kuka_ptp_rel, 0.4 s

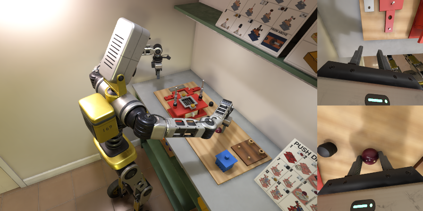R joints 72 29 -81 48 78 -80 4, 581 -271 24, 0 0 -100, 27 -96 0, 48. L joints 93 48 -90 83 92 -92 6, 509 280 184, 0 0 -100, -50 -87 0, 42. Torso joints 476. Base. Camera -258 -700 987, 46 59 -66, 79 -62 0

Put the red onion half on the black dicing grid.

R: PTP_REL {A1 3.07, A2 2.17, A3 1.21, A4 4.53, A5 0.23, A6 -4.48, A7 1.42}
R: GRIP(45.4)
L: PTP_REL {A1 0.00, A2 0.04, A3 0.00, A4 0.05, A5 0.00, A6 0.01, A7 0.01}
